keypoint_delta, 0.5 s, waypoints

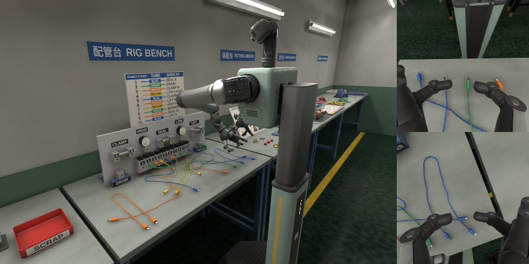R 291 500 1489, -9 98 18, 90 0 44, 36, tips 0 -28 129, 23 103 129, 0 26 131, -23 99 132. L 229 516 1277, 52 74 -42, -72 12 -68, 36, tips 0 28 128, 23 -103 129, 0 -26 130, -23 -103 129. Base. Camera 637, -1 29 96, 100 2 0

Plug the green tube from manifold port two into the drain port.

R499499498495499499503499503t500500500m500500500r500505496 L496520495494501497502499503t500500500i500500500m500499500r500500501 B500500500
